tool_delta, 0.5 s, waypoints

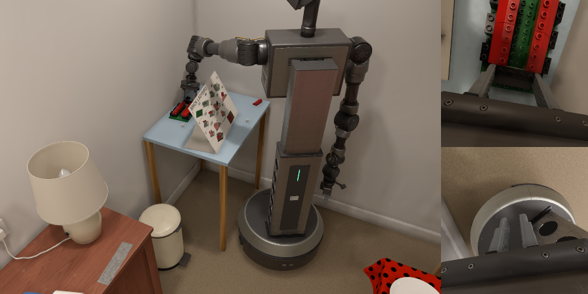R 629 1591 1443, 1 99 -16, -38 -14 -91, 20. L -202 1193 1917, -14 93 -35, -93 0 36, 62. Base. Camera 2042, 0 63 77, 100 0 0

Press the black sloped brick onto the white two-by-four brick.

R500500500500500500500 L496500516500500500490 B500500500
